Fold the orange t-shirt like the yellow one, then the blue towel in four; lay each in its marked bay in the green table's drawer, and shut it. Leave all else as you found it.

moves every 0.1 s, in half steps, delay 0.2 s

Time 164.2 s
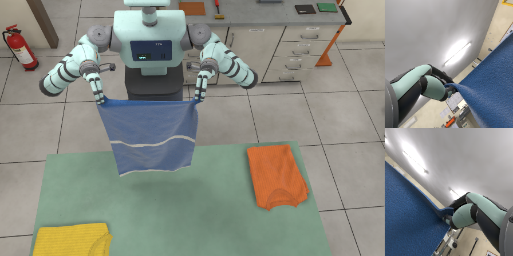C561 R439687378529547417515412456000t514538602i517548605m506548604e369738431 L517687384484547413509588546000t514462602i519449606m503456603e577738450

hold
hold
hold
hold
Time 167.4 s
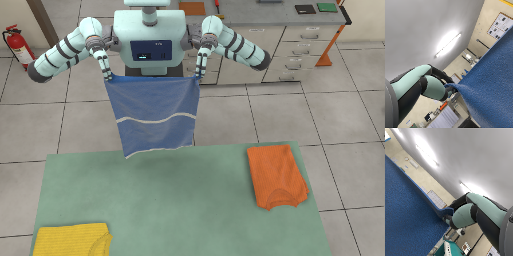C561 R440692408526566429522425438000t514538602i517548605m506548605e362720437 L518691414487566426512575565000t514462602i519449606m503456603e588721465

R498508528508500503500 L498510528508500499500
R498508522506500502500e495488508 L498508522506500498500
R497504514e496496506 L499504514
R498500506e500502500
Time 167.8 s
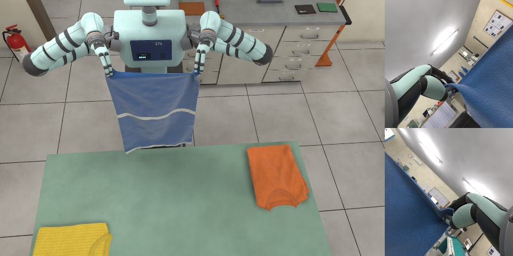C561 R439694414524570433524429434000t514538602i517548605m506548605e360716439 L518694421488570430512571569000t513462602i519449606m503456603e590718469

R500504496 L500504496
R501512488 L501512488
R499516484 L501516484
R499518482 L501518482
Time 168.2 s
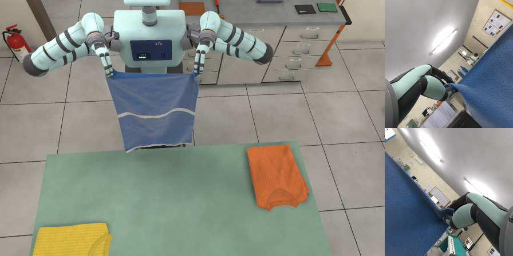C561 R439696413524571433524429434000t514538602i517548605m506548605e360718439 L518696420488571430513571570000t513462602i519449606m503456603e590720468

R501520482 L501520482
R502522480 L502520480
R500522478 L502522478
R502524478 L504524478
